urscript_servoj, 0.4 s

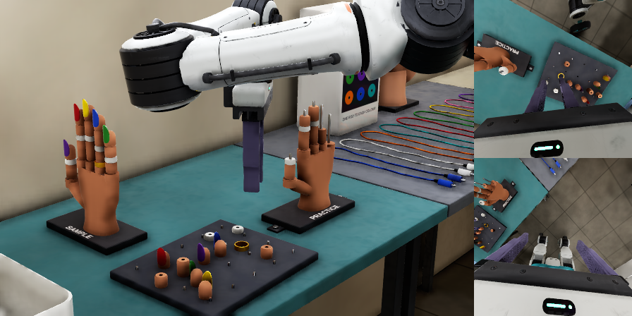R joints 116 5 -85 88 116 -98 86, 370 45 348, 0 0 -100, -1 -100 0, 128. L joints -35 78 35 118 -99 94 -73, 320 457 124, 1 -1 -100, -100 6 -1, 34. Torso joints 375. Camera -824 390 553, 94 8 -32, 8 -100 0
servoj([2.0203, 0.0910, -1.4768, 1.5295, 2.0164, -1.7100, 1.4994]) # right
rq_move(0) # right
servoj([-0.6153, 1.3579, 0.6122, 2.0659, -1.7279, 1.6328, -1.2683]) # left
rq_move(188) # left
set_torso([0.375])

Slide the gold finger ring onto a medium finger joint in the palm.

servoj([2.0221, 0.0903, -1.4763, 1.5278, 2.0170, -1.7119, 1.4989]) # right
servoj([-0.7256, 1.2238, 0.6251, 2.0640, -1.8569, 1.5774, -1.4850]) # left
